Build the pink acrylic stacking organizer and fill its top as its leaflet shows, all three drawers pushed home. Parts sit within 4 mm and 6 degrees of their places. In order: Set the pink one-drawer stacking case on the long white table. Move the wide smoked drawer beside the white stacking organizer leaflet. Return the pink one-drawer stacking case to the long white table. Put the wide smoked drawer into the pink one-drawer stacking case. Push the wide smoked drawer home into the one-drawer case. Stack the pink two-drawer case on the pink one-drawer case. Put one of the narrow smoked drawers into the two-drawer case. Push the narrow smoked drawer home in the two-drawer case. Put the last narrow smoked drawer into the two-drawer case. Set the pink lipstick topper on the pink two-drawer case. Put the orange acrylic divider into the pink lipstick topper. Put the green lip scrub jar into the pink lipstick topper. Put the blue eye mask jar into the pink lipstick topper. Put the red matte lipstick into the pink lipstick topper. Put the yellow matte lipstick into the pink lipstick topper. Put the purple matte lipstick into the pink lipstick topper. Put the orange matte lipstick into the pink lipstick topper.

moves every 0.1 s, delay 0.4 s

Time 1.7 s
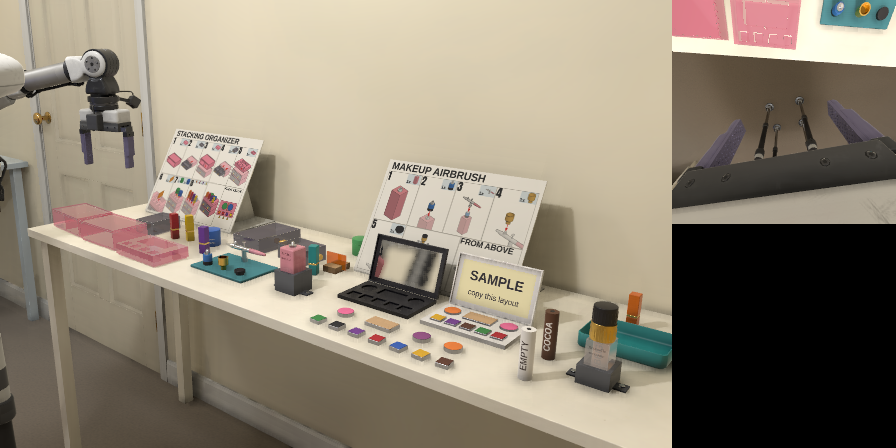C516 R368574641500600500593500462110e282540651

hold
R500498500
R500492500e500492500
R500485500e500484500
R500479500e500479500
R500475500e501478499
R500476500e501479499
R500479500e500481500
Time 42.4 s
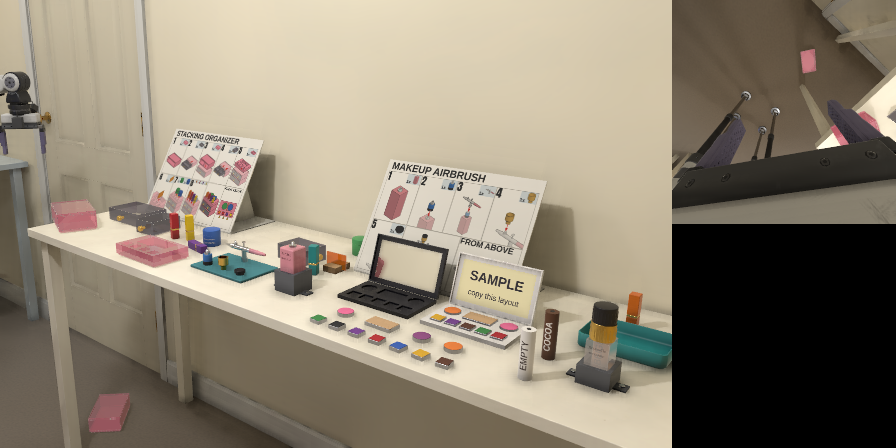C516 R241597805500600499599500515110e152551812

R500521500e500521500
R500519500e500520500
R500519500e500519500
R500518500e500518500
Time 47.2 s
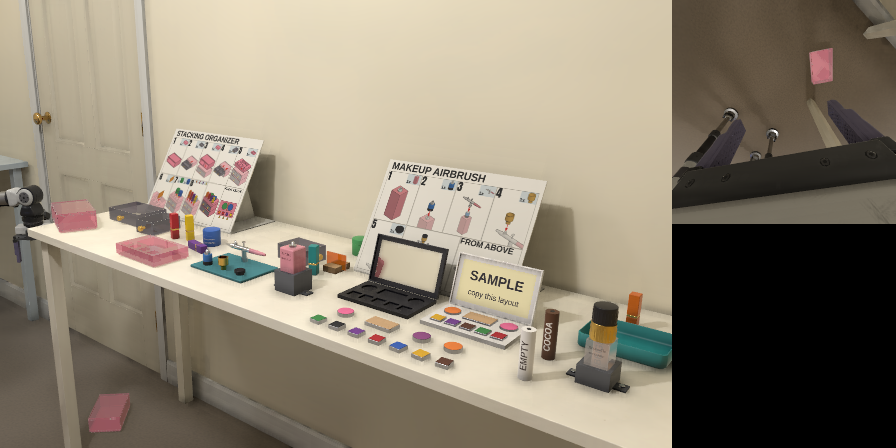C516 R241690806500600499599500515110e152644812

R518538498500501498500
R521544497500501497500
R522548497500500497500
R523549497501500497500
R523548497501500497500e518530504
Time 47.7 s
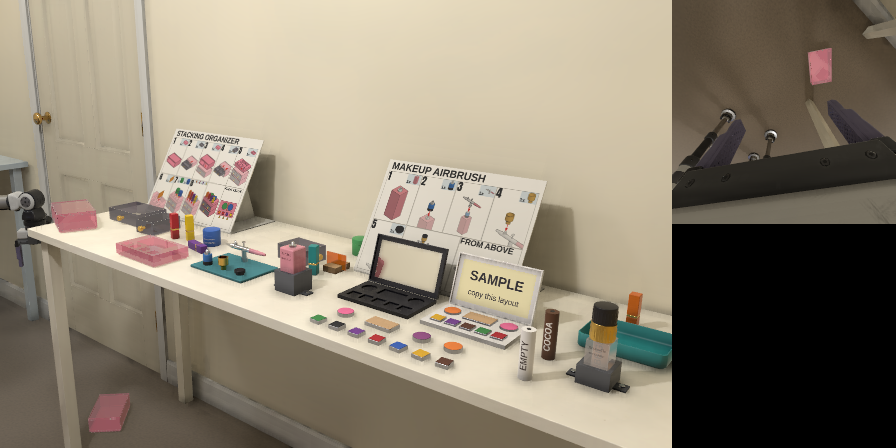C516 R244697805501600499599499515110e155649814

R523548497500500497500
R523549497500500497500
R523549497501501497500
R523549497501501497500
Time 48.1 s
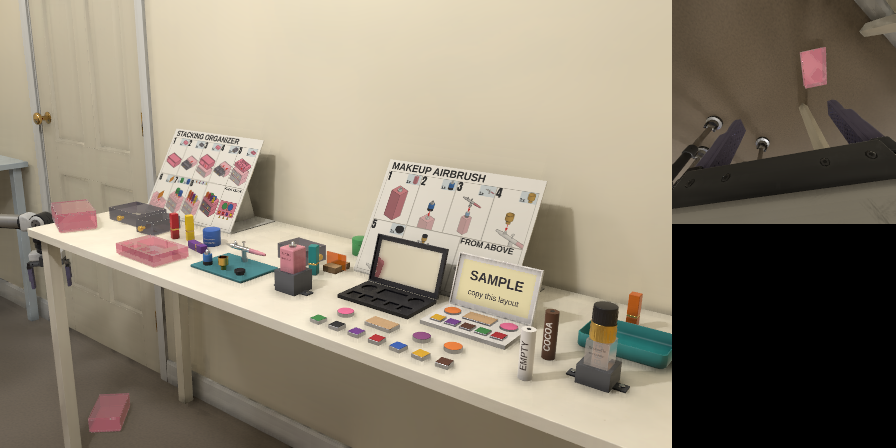C516 R253719804504600500599496514110e163661816

R523548497501500497500e519530497
R523548498500500497500e519531495
R523549498500500497500e520529494
R523549497501500497500e521527493
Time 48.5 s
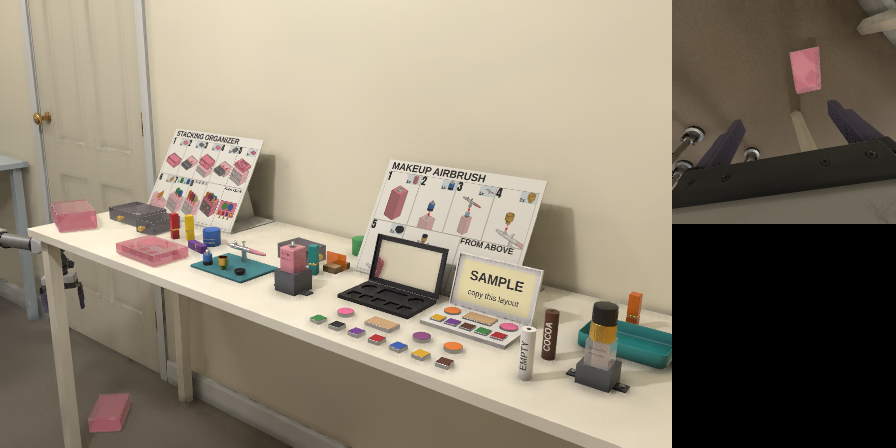C516 R263740803508600500599492513110e171672817

R523549497501501497500e521528491
R523549498501501497500
R523549498500500497500
R521549498500500497500
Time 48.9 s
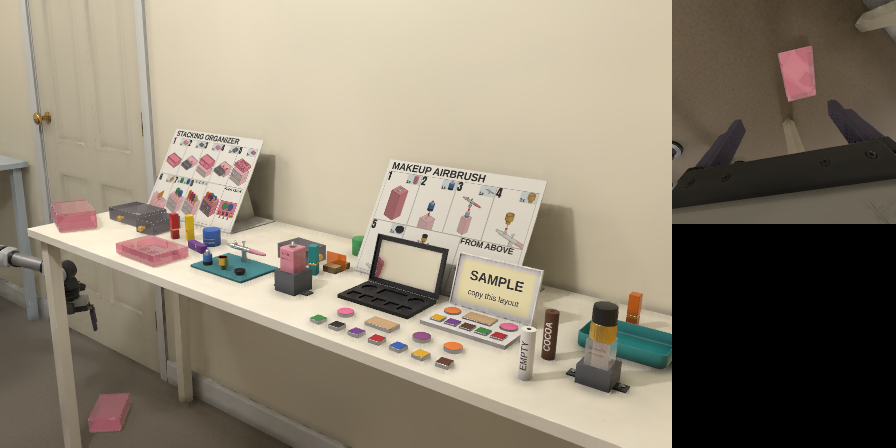C516 R273762802512599501598488513110e181685814

R518550498501500497500e520527484
R515552498
R513552499500500498500
R510551500
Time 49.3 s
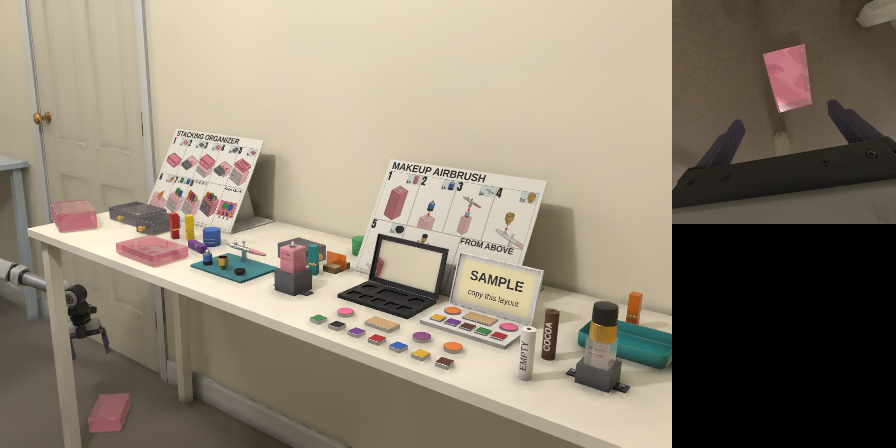C516 R283783801515599501598485511110e191696810

R506549500
R503539500
R501527501501499499500e508514486
R501514501
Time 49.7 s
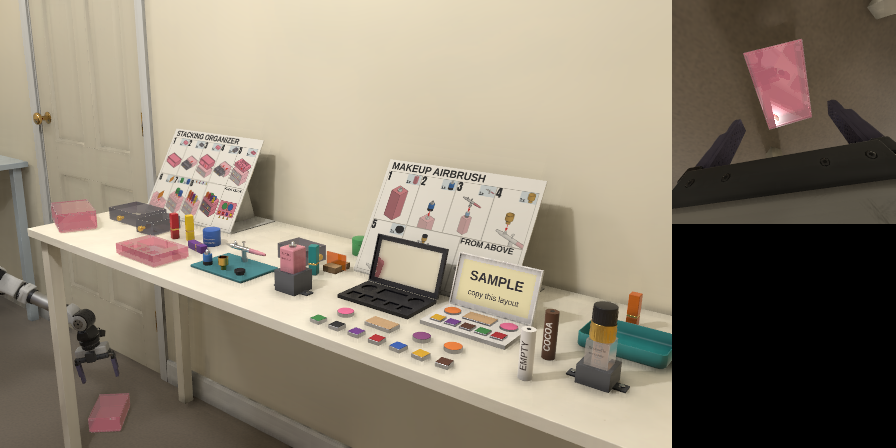C516 R289806800518598501598482511110e200706802

R500505500
hold
hold
R502506501500500499500
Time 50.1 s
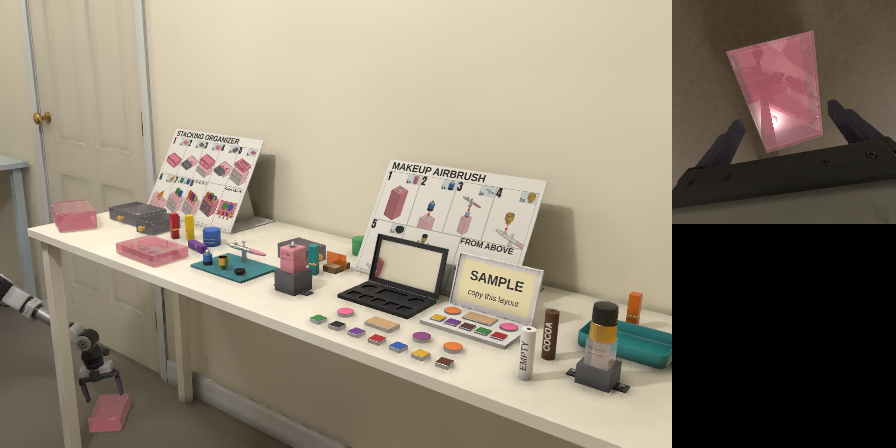C516 R290821800519598502598481511110e205712796

R504513502501501497500
R505517501501501497500
R505516502501501497500
R505513501501500497500
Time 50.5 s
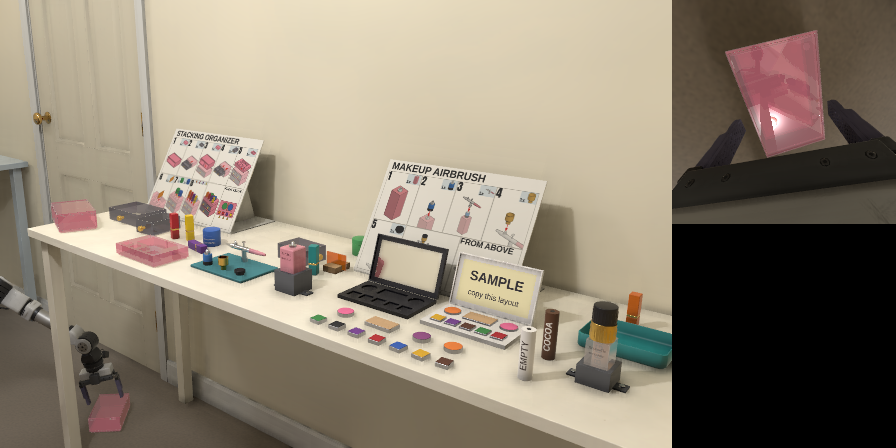C516 R290822800519598502597480511110e205713796

R505509500500500497500
R504507501
R502507501
R501507500
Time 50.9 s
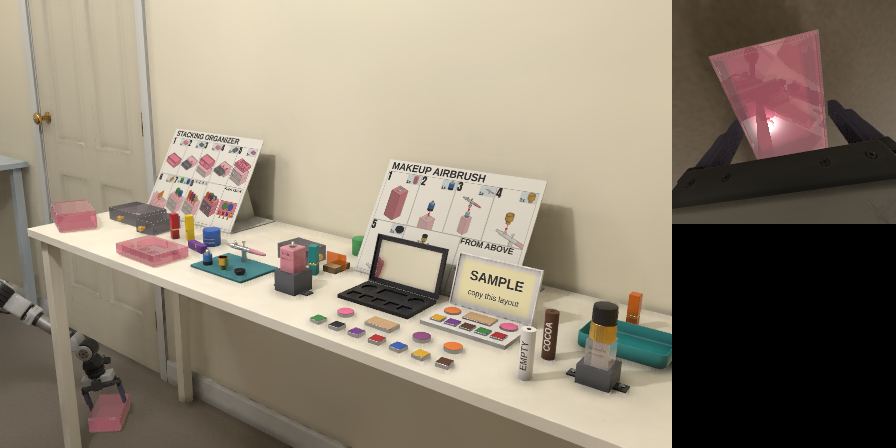C516 R293829801524597503597476509110e209715792

R501506500
R500504500
hold
hold
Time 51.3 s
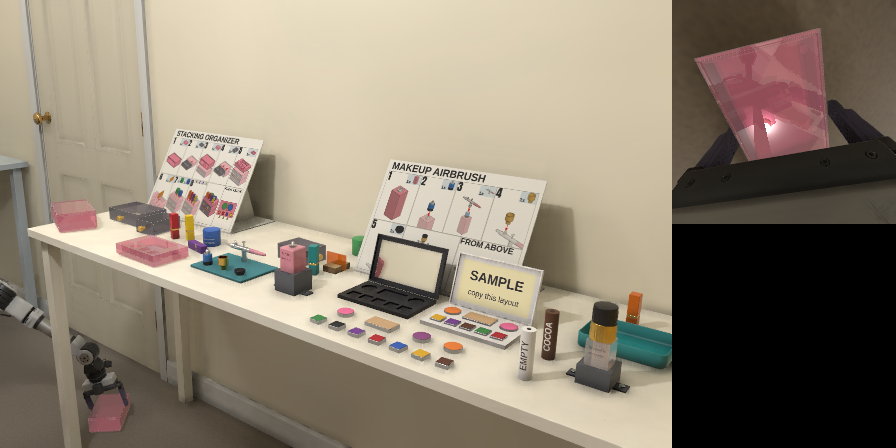C516 R294832801525597503596474509110e211717790

hold
R500500500500500500460
R500500500500500500460
R500500500500500500460
hold
R500500500500500500490
R500500500500500500490
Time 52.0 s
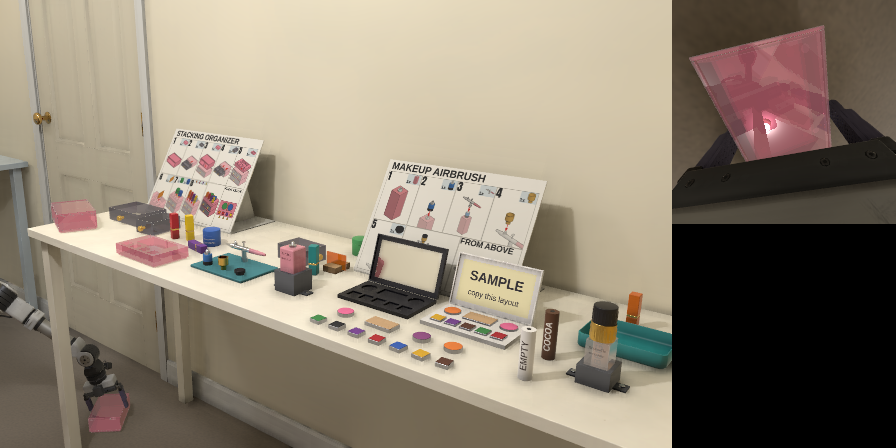C516 R294833801525597503596474509110e212717790

R500500500500500500490
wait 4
R500488500
R501476501
R501471501
R500475500
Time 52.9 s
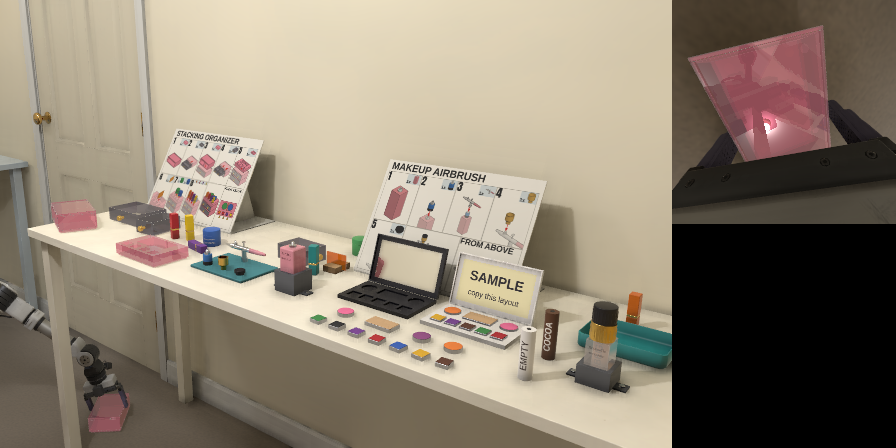C516 R294833801526597503596474509108e212717790

R500485500500500500500
hold
hold
R500499500
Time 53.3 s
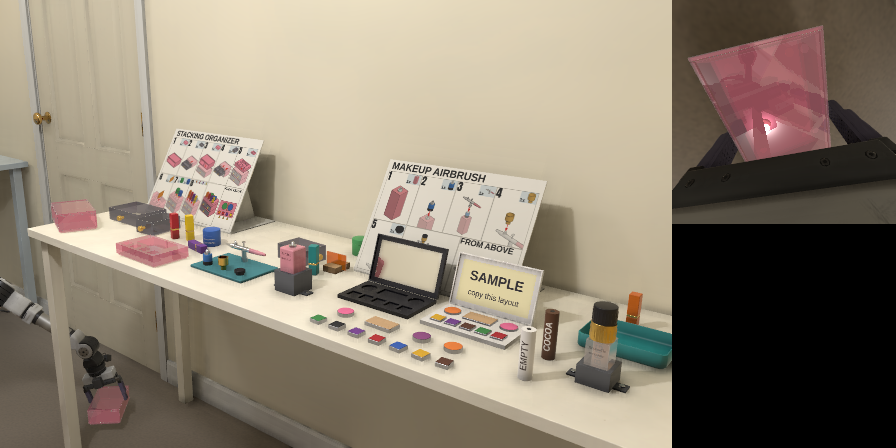C516 R294823801525597503596474509108e206713795

R500496500
R499484500
R499470501e486492511
R497458503
